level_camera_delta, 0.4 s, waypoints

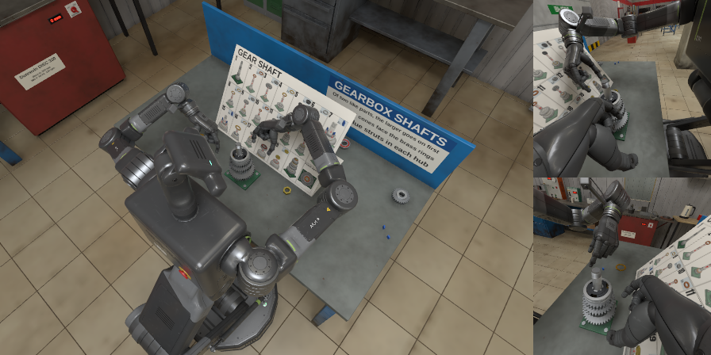R -27 967 705, -35 87 -35, -71 0 71, 43, tips 15 6 125, 15 86 125, 6 43 74, -10 40 66, -22 39 60. L -236 970 697, -8 86 -50, -98 1 18, 46, tips 15 -5 124, 15 -89 125, 6 -44 74, -10 -40 66, -22 -39 59. Base. Camera 1924, -1 86 51, 100 1 0

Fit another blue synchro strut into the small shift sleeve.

R588502421503522497477t500515500i500481500m500500500r500500500l500500500 L500500499500500500499t500500500i500500500m500500500r500500500l500500500 B500500500
